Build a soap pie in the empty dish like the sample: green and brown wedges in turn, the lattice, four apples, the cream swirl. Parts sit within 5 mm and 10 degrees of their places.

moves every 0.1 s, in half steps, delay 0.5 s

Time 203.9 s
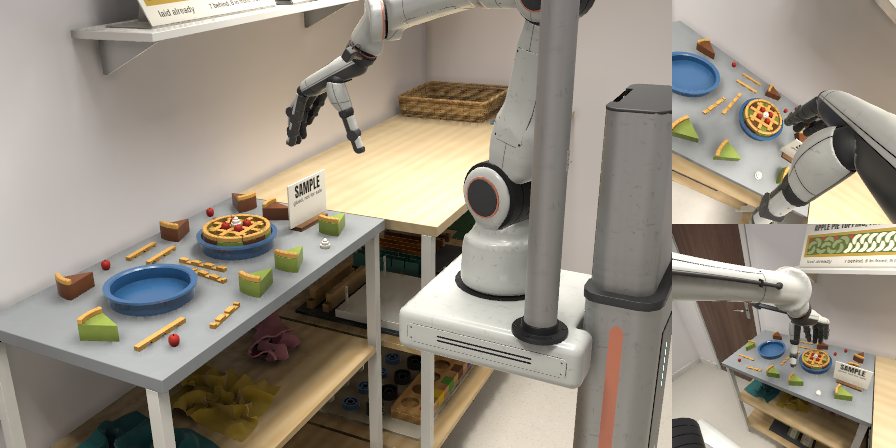C521 R492609655500600500414499551136t521485675i530648677m506649678r482650673l460647646e587528563

hold
Ri499500500m500498500
Ri497500500m500473498r500485502l500497502
Ri494500500m501437479r501441491l502469509
Ri493500499m502425446r502417458l509424494
Rm503448440r503433425l510416454
Rm502480460r502472437l506450436
R500500500l501488453
Rm500499492r501500493l500502480
Rm500500494r500500497l501501494
Rl501500497 B505498500
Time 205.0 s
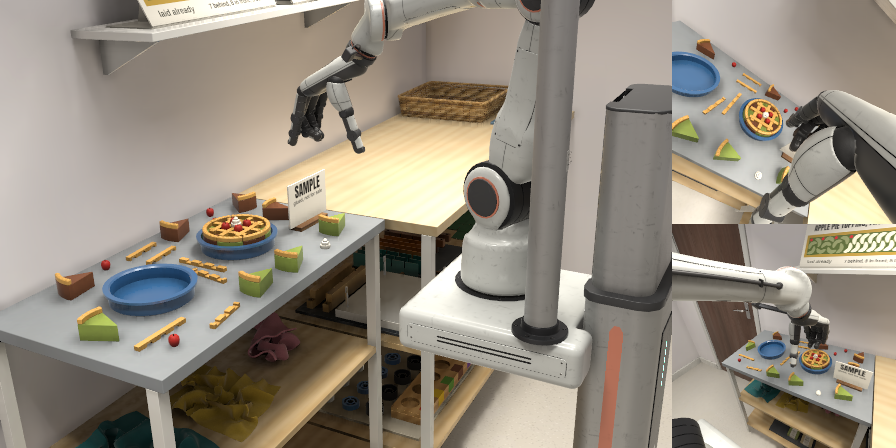C521 R492609655500600500414500551109t521484675i524647677m507582651r483585658l464605654e587528563

Rl501500498 B517494501
B532489503
B543486504
B548484504
B546484503
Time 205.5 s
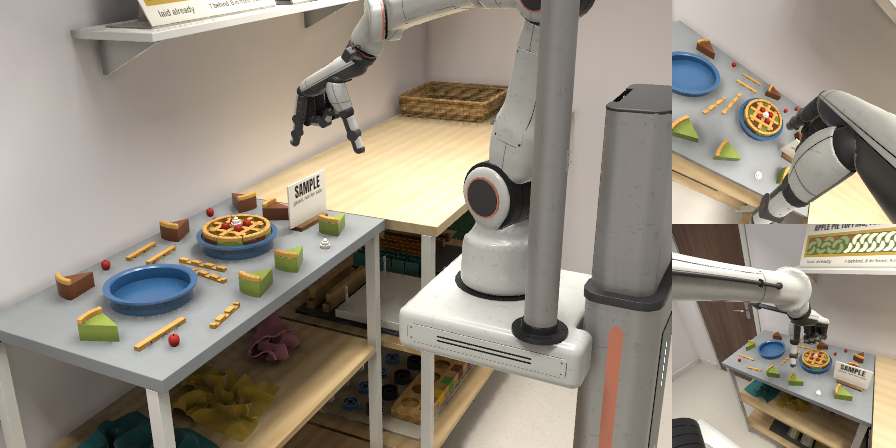C521 R492609655500600501414500551097t521484675i522643678m509562607r486557595l469555587e587528563

B536488503
B523493502
hold
hold
hold
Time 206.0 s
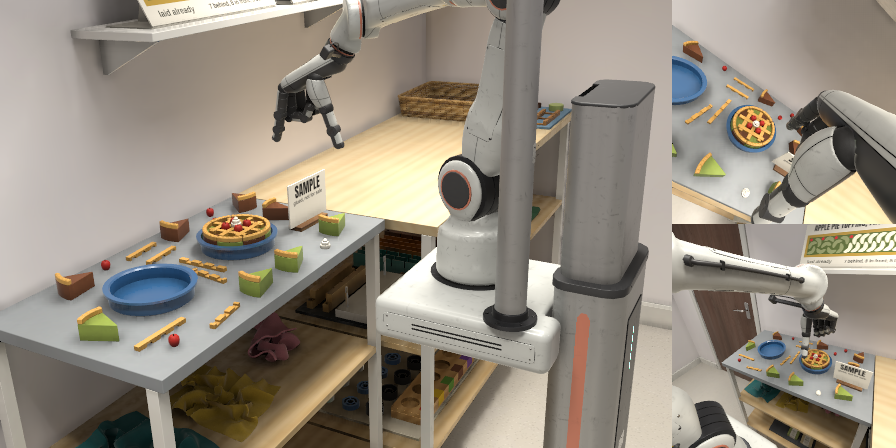C521 R479609668500600501413499550097t521484675i522643678m509562606r486557593l470555585e575528577

hold
hold
hold
hold
hold
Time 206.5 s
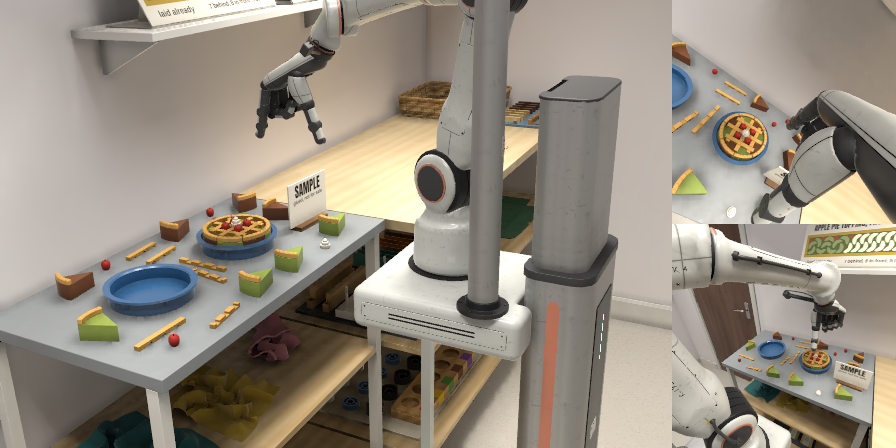C521 R472609676500600500413500549097t521484675i522643678m509562606r486557593l470555585e567528585

hold
R500498500e501510498
Re501516498
Re503522497
Re503524497
Re501528498
Re501532498
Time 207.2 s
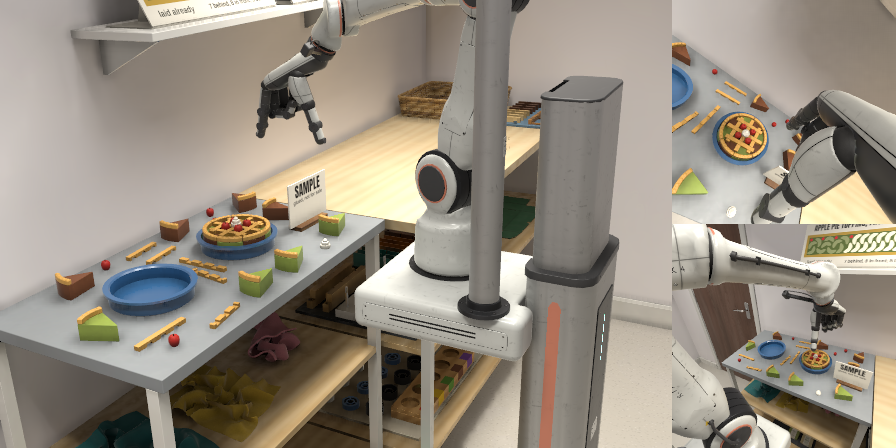C521 R471609676500600500413500549097t521484675i522643678m509562606r486557593l470555585e567528585

R502498501e501536498
Re501538498
R500498500e500540500
Re499542502
Re499542502
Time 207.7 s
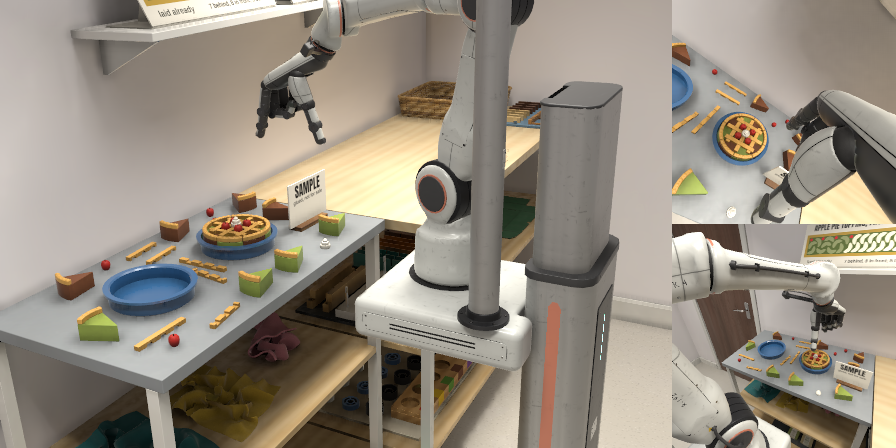C521 R471609676500600501413499550097t521484675i522643678m509562606r486557593l470555585e568534584

Re499540502
Re497540503
Re496540505
Re496540505
Re496540505
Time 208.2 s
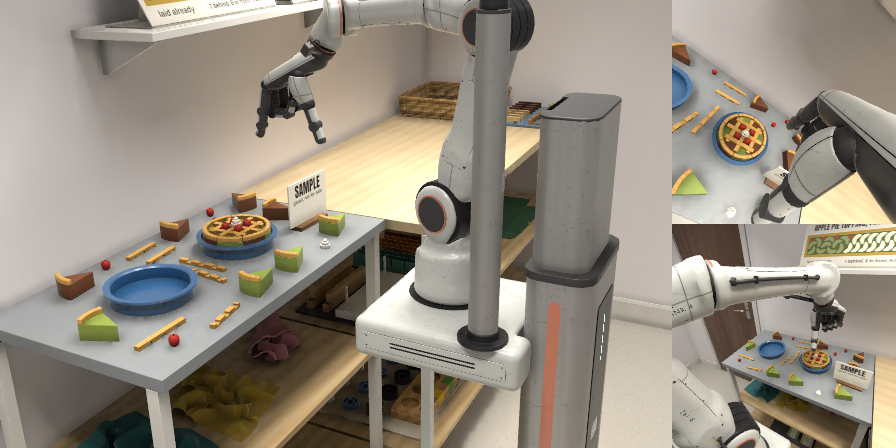C521 R471609676500600501413499550097t521484675i522643678m509562606r486557593l470555585e568545584

Re495540506
Re495540506
Re495536506
Re495532506
R499502502e495526506
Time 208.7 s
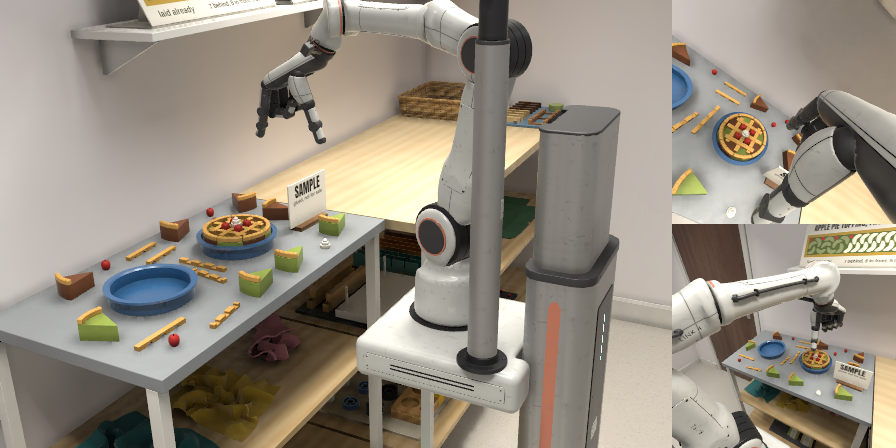C521 R471609675500600501413499550097t521484675i522643678m509562606r486557593l470555585e568556584

Re496520505
Re497516503
hold
hold
hold
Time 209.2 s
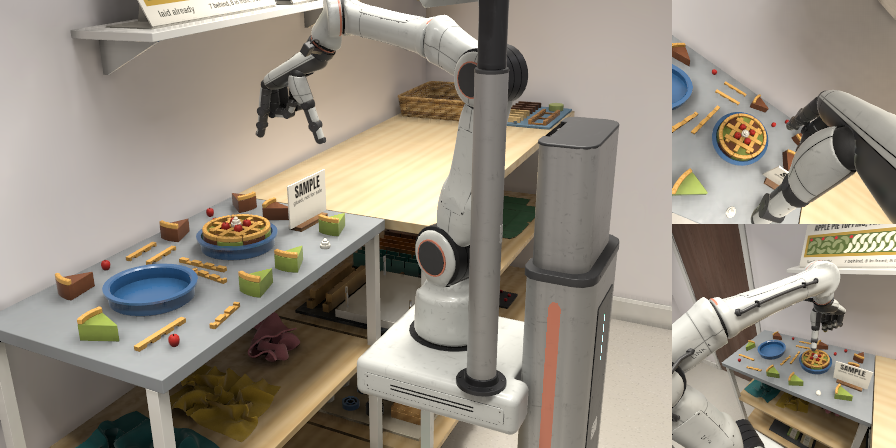C521 R472609675500600501413499550097t521484675i522643678m509562606r486557593l470555585e567566585

hold
R501504496500496500500t500504501i500498500
R499508492500494500500t500509501i500492500
R496512486500492500500t500513501i500492499
R494514482500488500500t500513500i500493498
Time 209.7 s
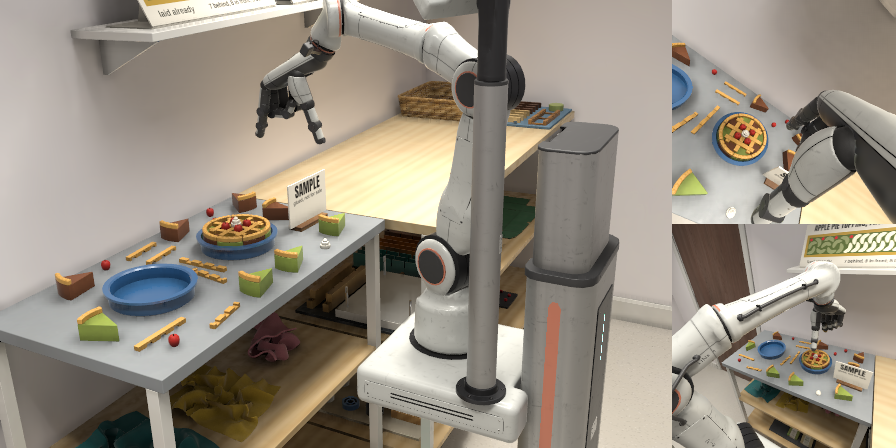C521 R471609676500600501413499550097t521484675i522643678m509562606r486557593l470555585e566569586

R494518476498484499500t500512500i500492499
R492520472498482499500t500512500i500488500
R490524468500480500500t500513500i500486500
R488528464500476500500t500512500i500486497
R490530463498476499500t500510499i500487489
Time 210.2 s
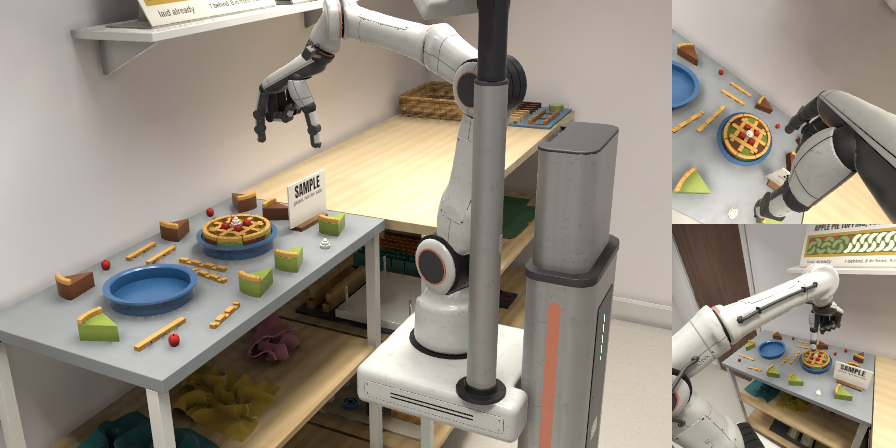C521 R471611673500600501411500545080t522496677i522633678m509562606r486557593l470555585e567569586

R490530463497476500500t500509495i501488482
R488530461497474500500t500510487i502489483
R488530461498474499500t501509484i502490491
R488530461498476499500t500503491i501490497
R488530461497476500500t501505491i500495500
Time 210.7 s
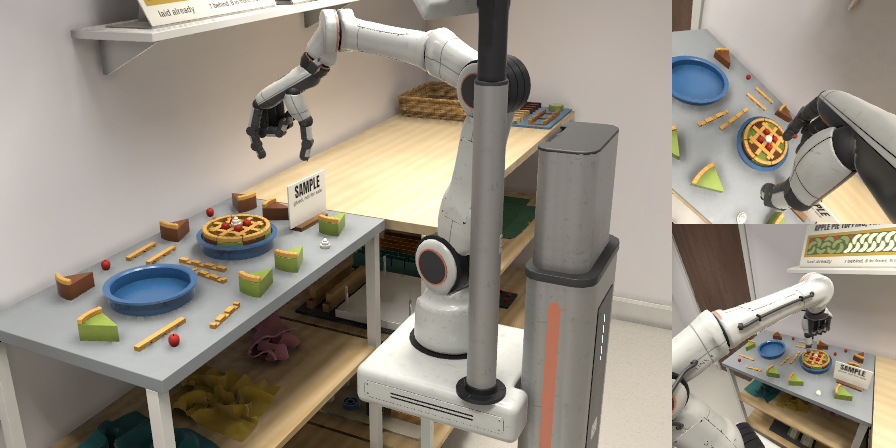C521 R468618665501600501404501527050t522516677i522612675m509562606r486557593l470555585e568570585

R488530461497474500500t501510494i500495500
R488530461498474499500t502510495
R489530460498476499500t501508499
R488530461500476500500t501504500i500498500
R490530463500474500500
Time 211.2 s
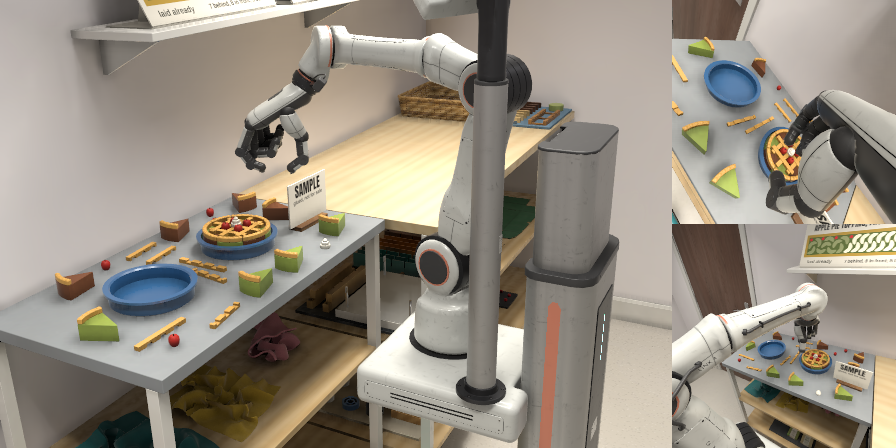C521 R464626654502600501400502503027t522529661i524594656m509562606r486557593l470555585e569570586

R488532461498474499500t500502500
R488530461497476500500t500499499i501497499m500500499
R488530461497476500500t500503498i501494498m500500496r500501497l500501497
R490530463500474500500t500500499i500499499m500501500r500501500l500501500
R488530461500474500500t500501501i499502501m500500502r500500501l500500501
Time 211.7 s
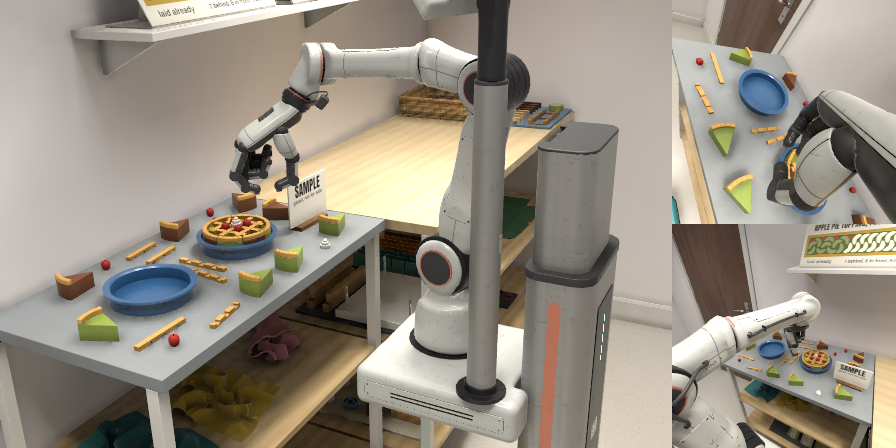C521 R461634644503600502402503479013t524542655i524591657m509562606r486557593l470555585e569569588

R490528463498476499500t500500501
R490530463498476499500m500500501
R488530461497474500500
R489530460499476502500
R490528463500476500500
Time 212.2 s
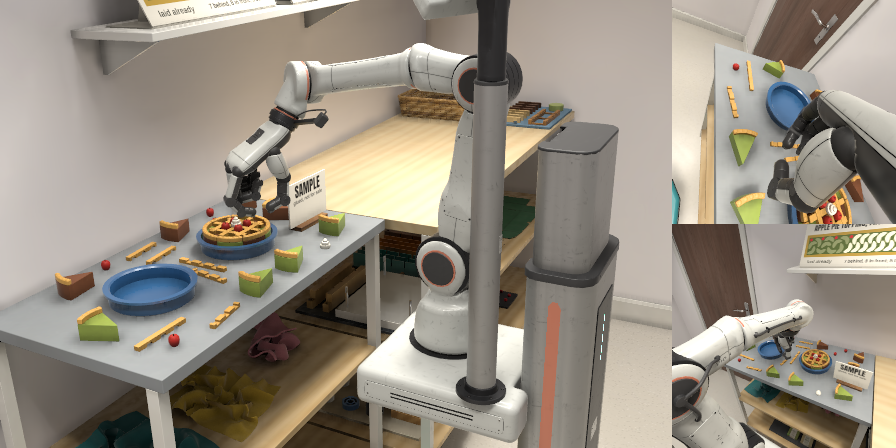C521 R457643633504600503411505456010t524543654i525588656m509562604r486557592l470556584e567569592

R491526464500476500500
R492524470498480499500
R493522474497484500500
R492518478499486502500
R496514483500488500500
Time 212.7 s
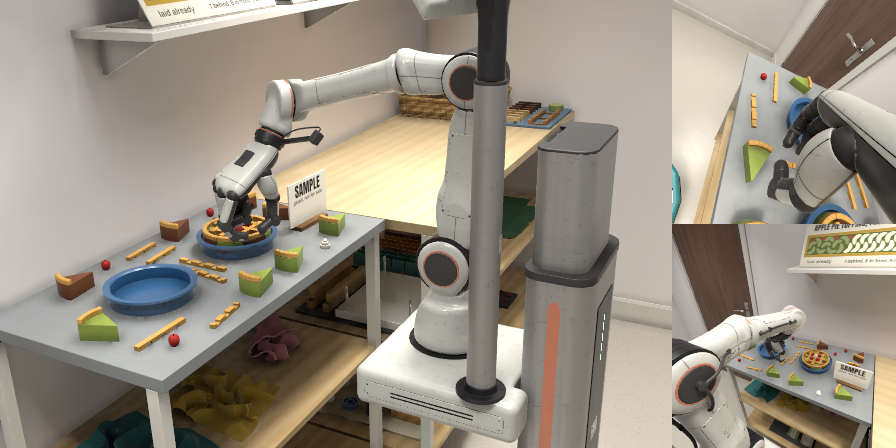C521 R454652622504600504423506436011t524544655i525590657m509561606r486557593l469555585e563568596

R497508487500490500500
R498506490499494502500
hold
hold
hold
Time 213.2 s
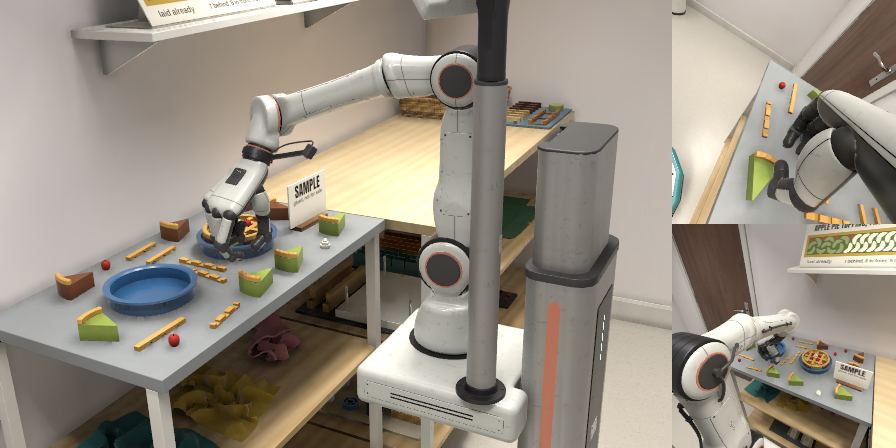C521 R451658615504600505436506423011t524544655i525590657m509561606r486557593l469555585e558567599

hold
hold
R503498500
hold
hold
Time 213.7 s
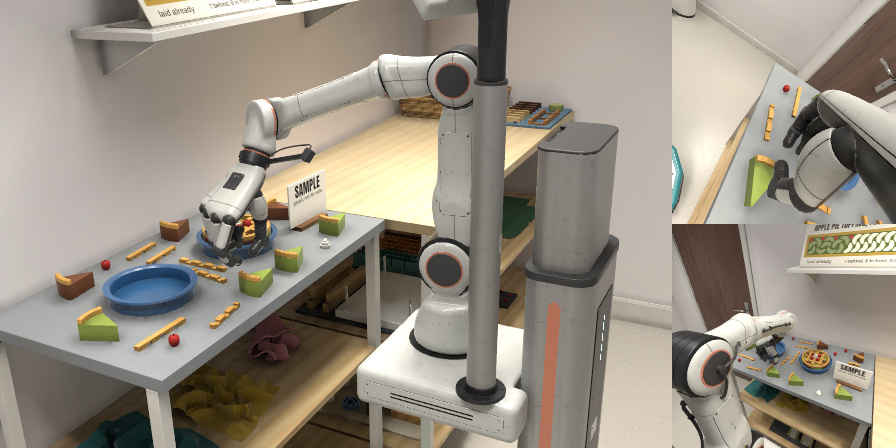C521 R451659613503600505439506421011t524544655i525590657m509561606r486557593l469555585e556567600

R502498501
hold
R502500501
R503512503
R505524504
R503532505
R503534505
R503532503
R502526501
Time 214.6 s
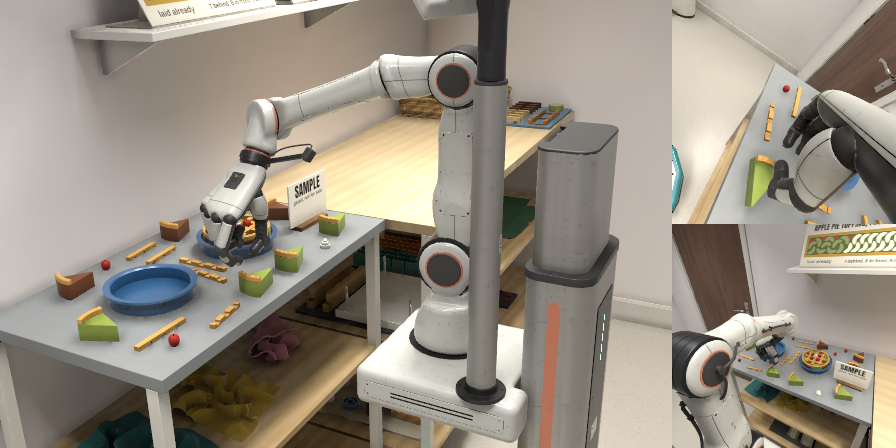C521 R451659613503600505439506421011t524544655i525590657m509561606r486557593l469555585e557567600

R503520500
R500514500500498500500
R500506500
R500502500500500500500
R503498500
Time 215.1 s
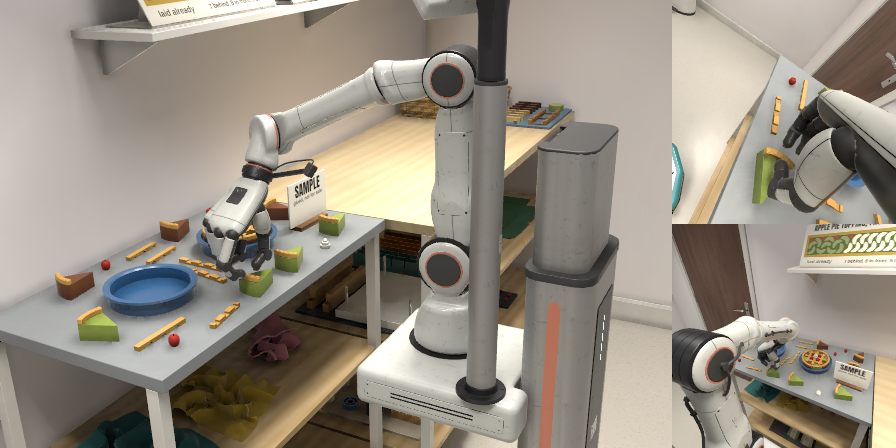C521 R452668614504600505439506421011t524544655i525590657m509561606r486557593l469555585e554567601

hold
Rt500503500i501496500
Rt500505500i501494500
hold
Rt500503500i501494499
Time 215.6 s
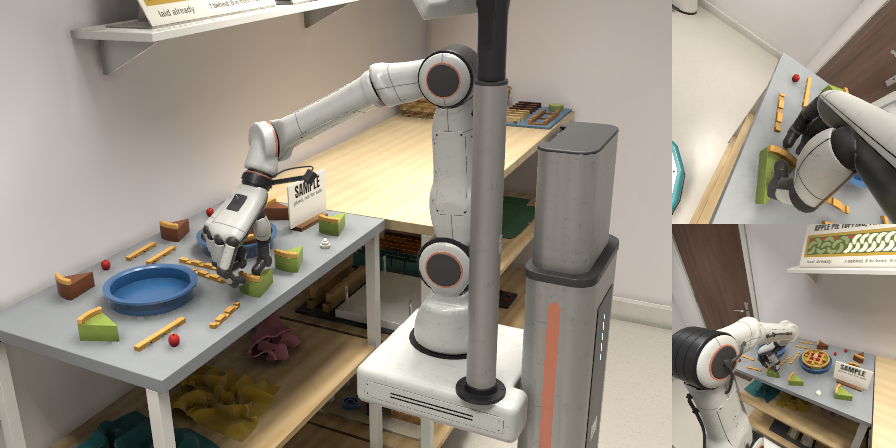C521 R451671614504600505439506421011t524544655i525590657m509561606r486557593l469555585e552567602

Rt500497500i501494500
Rt500498500i500499500
Rt500502498i500498498m500500499r500500499l501500499
Rt500506498i500496497m500500496r500500496l501501496
Rt501507497i501494496m500499495
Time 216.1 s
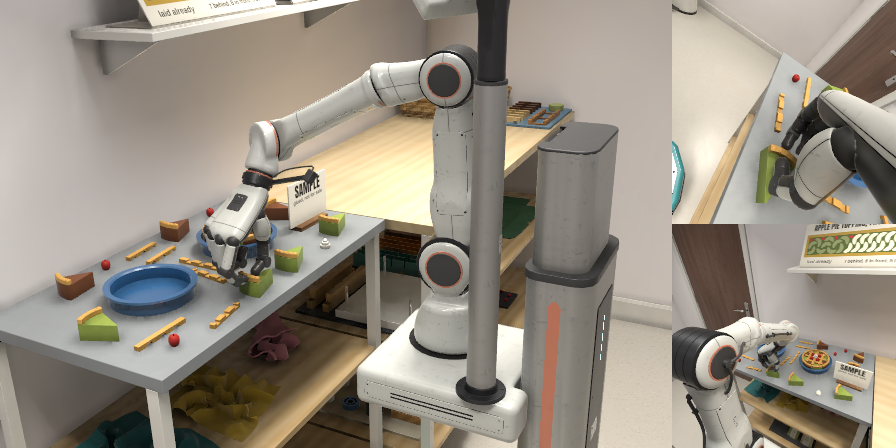C521 R452671614504600505439506421004t525548655i526584657m509561606r486557593l469555585e553567601

Rm500500495r500500496l501501496
Rt501507498i501493497m500500495r500500496l501501496
Rm500500496r500501496
Rm500500496r500501496l500501497
R502496501m500500496r500501496l500501497
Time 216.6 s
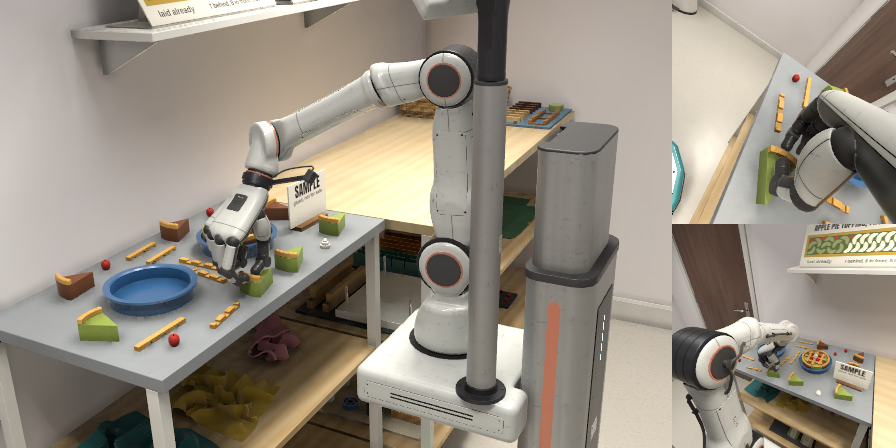C521 R452671614504600505439506421002t524548654i526581656m509562603r486557591l470556582e553567601

R500486500m500500496r500501496l500501497
R497474500m500500496r500501497l500501497
R488460495500496500500
R473450488500492500500m500502498r499502498l500501498
R449448480500484500500
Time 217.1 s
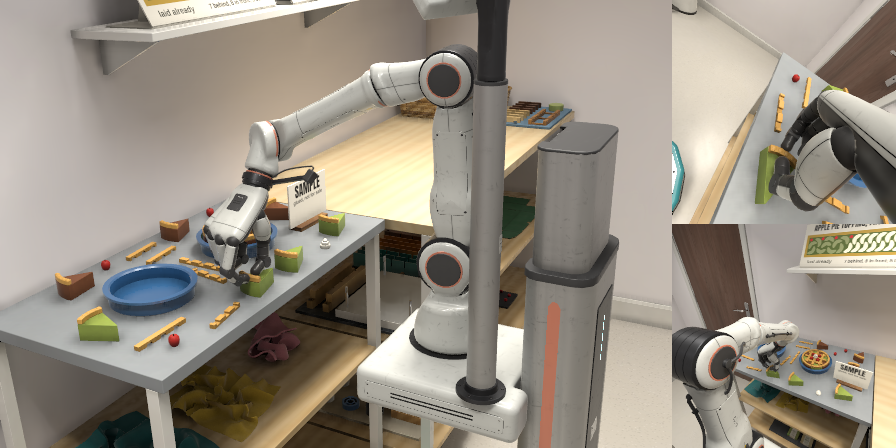C521 R452671614504600505439506421001t525549654i526581656m509562595r486558585l470558577e553567601

R427456473501478498500m500502498r499502499
R412470465500474497500
R406482460498474499500
R403492460499472502500
R403496460497472503500
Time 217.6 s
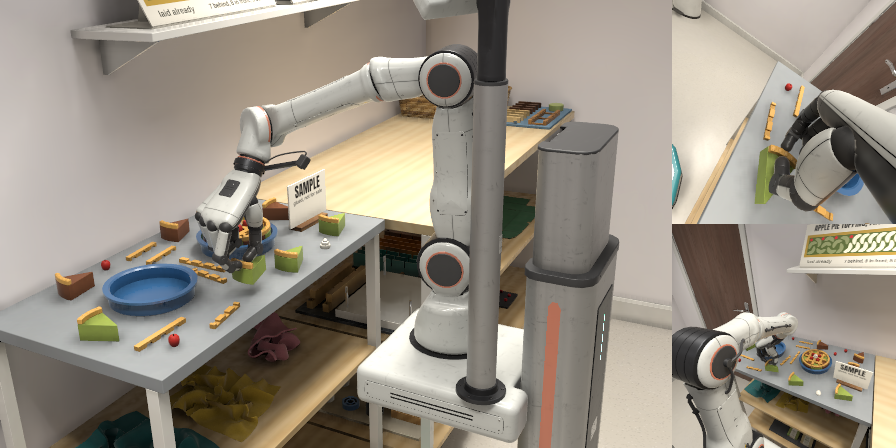C521 R447661612503600505443506418002t525549654i526581656m509563590r486560580l469559573e553567601

R406498463497472503500
R412498465499474502500
R423498470499478502500
R438498474497482503500
R457498483499488504500
